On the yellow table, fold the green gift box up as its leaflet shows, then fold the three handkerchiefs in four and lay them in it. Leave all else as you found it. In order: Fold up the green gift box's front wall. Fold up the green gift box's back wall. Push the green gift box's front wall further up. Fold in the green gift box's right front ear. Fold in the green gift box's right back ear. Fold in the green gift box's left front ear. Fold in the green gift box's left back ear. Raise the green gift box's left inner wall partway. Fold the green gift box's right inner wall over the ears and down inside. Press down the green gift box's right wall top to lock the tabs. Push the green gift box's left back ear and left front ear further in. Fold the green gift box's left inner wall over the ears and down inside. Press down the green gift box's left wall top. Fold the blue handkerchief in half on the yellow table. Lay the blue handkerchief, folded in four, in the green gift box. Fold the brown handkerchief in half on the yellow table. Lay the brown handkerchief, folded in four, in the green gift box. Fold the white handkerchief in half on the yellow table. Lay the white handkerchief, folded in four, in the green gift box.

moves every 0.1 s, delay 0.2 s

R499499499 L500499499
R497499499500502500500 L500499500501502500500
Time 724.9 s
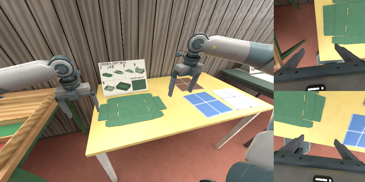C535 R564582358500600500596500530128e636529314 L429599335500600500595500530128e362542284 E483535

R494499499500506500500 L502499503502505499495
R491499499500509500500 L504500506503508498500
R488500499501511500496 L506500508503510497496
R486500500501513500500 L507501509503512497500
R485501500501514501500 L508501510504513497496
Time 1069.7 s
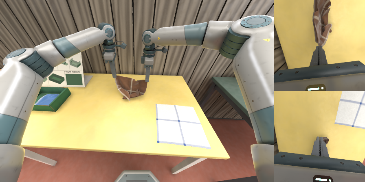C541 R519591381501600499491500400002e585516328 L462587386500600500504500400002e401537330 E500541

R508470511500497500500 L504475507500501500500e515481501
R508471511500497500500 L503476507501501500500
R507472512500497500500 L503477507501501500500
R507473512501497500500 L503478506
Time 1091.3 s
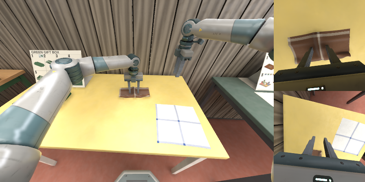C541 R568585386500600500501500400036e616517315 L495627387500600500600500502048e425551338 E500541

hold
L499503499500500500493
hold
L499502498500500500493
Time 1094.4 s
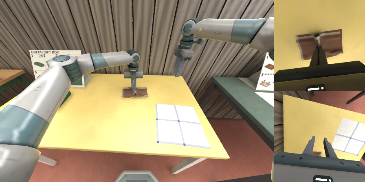C541 R568585385500600500501500400036e616517314 L495620386500600500600500502003e424548338 E500541

L499495499
hold
hold
hold
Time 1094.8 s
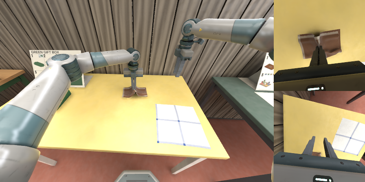C541 R568585385500600500501500400036e616517315 L495618386500600500600500501003e424547338 E500541

L499496499
L500493499
L500490499
L500488498
L499487499
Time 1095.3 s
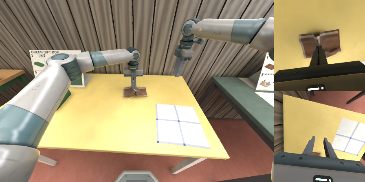C541 R568585385500600500501500400036e616517315 L495617386500600500600500502003e425546338 E500541

L499486499
L499485499
L499484499
L499484499
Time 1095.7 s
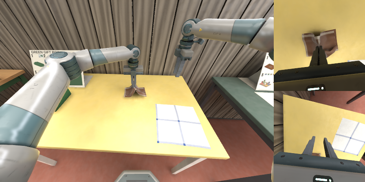C541 R568585385500600500501500400036e616517315 L495613386500600500600500501003e425544337 E500541

L499483499e503490499
L499483499
L499482499
L499482499
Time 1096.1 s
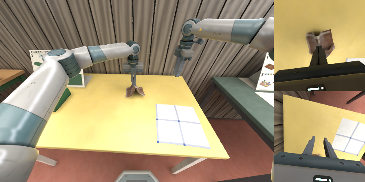C541 R568585385500600500501500400036e616517315 L495608386500600500600500501003e425541337 E500541

L499482499
L499482499
L499483498
L500483498
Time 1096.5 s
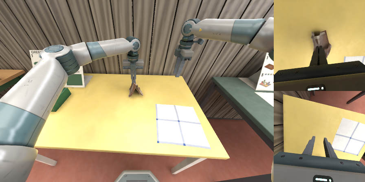C541 R568585385500600500501500400036e616517315 L495602386500600500600500501003e425538337 E500541

L500483499
L499483499
L499484499
L499486499
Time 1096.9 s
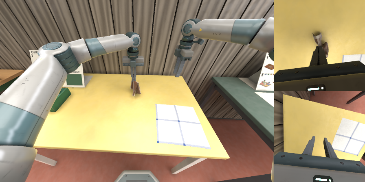C541 R568585385500600500501500400036e616517315 L495597386500600500600500501003e426535336 E500541

L499487499501500500500
L499488499
L499489499
L499492499
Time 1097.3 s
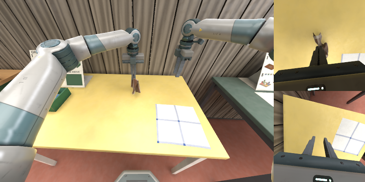C541 R568585385500600500501500400036e616517315 L495593386500600500600500501003e426533336 E500541

L499495499
hold
hold
hold
